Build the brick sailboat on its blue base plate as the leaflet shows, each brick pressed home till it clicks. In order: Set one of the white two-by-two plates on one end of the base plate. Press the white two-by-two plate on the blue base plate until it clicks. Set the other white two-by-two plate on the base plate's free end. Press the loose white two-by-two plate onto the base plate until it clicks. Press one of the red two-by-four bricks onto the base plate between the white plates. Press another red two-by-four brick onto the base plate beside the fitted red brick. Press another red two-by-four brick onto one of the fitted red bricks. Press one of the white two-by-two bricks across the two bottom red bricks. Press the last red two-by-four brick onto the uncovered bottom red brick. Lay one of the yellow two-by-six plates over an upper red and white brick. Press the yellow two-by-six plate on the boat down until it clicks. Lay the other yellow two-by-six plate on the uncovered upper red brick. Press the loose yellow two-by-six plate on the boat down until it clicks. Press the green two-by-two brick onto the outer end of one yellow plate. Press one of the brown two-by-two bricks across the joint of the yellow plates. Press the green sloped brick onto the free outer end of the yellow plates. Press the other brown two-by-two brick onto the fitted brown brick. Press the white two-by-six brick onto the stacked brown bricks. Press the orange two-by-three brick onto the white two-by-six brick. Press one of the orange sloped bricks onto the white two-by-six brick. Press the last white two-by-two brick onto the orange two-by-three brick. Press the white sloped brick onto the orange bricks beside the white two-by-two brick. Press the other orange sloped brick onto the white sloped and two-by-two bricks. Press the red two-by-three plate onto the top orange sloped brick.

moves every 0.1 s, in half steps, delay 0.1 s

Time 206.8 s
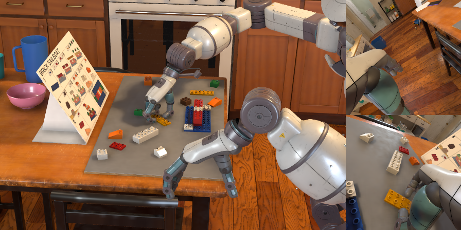C526 R489737714500600500421500439016t524533633i525584635m509555593e588661810 L517681521500600500600500493119t521513652i530370654m506370654e632692495

Rt500502500i501495500
Rt500498500i499500500
Rt500500499i500498499m500500499
Rt500501499i500497499m500500496
R501496501t500503499
R501484501m500500496
R507460498500504500500i500496499m500500496
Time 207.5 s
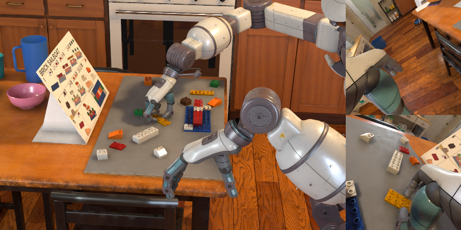C526 R489737714500600500421500439013t524534633i526581635m509555590e588661810 L516681521500600500600500493119t521513652i530370654m506370654e632692495

R518434495500512500500t500504499
R540428488500524500500i501495499m500500496
R570444479500540500500t500505498i501495498m500500497e528500517
R591466474500554500500t500506498i501494498m500500497e525508514
R600474472500560500500t501507498i501493498m500500497e513502506
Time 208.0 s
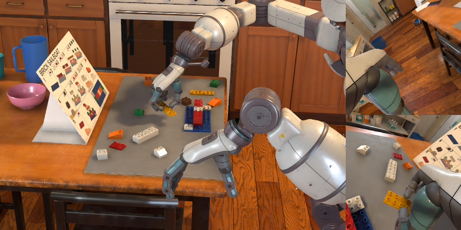C526 R497723712500600500412500453013t524534633i526580635m509555584e593657813 L516681521500600500600500493119t521513652i530370654m506370654e632691495

R602478470500562500500e496496496
R600482469501562499500t501508497i501492497m500501497e480494490
R581494476501550499500e472498483
R547514486503528497500e475508483
R517526496503510497500e485510489
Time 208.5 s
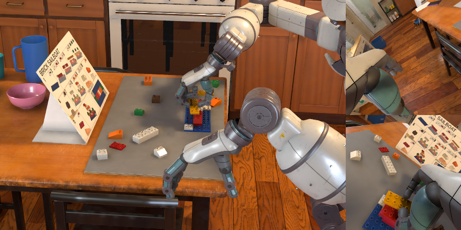C526 R522718705499600499400499503013t524534634i526580636m509556580e593658813 L517681521500600500600500493119t521513652i530370654m506370654e632691495

R504526498e493504496
R500512500e497502497
hold
hold
hold
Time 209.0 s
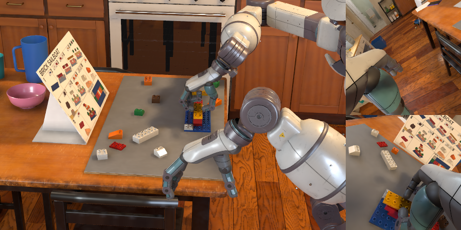C526 R524722705500600500400500507013t524534634i526580636m509556580e591659812 L516681521500600500600500493119t521513652i530370654m506370654e632691495

hold
R500506500489502501500
R501508501480504501500
R500510503483504501500
R500508503
